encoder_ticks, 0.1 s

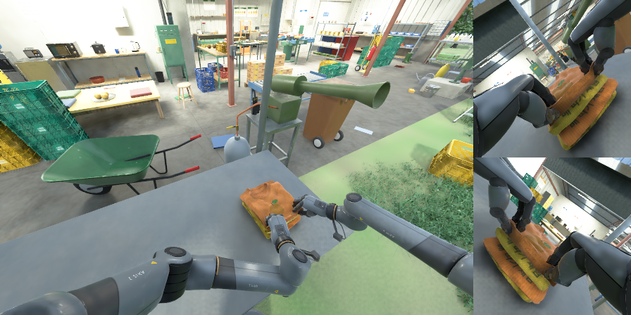R joints 9 67 -35 92 142 -30 -91, 512 -277 93, 28 35 -89, 56 70 45, 2, tips 16 34 124, 24 51 125, 6 52 126, -13 48 121. L joints 35 -4 -93 68 -26 -90 112, 447 -164 91, 45 6 -89, -88 -13 -45, 2, tips 17 -37 123, 24 -56 125, 6 -55 125, -13 -49 122. Torso joints 799. Base. Head 0 42. Camera 134 0 761, 74 0 -67, 0 -100 0
2147,2807,1653,3092,3658,1706,1010,2,16,34,124,24,51,125,6,52,126,-13,48,121,2451,2007,987,2824,1751,1026,3326,2,17,-37,123,24,-56,125,6,-55,125,-13,-49,122,799,0,0,2048,2047,2526

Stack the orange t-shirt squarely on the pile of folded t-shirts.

2138,2805,1663,3095,3649,1702,1014,0,21,67,109,22,33,116,6,45,121,-13,53,122,2457,2007,979,2829,1758,1019,3330,0,21,-66,108,23,-38,116,6,-47,120,-13,-53,121,799,0,0,2048,2047,2526
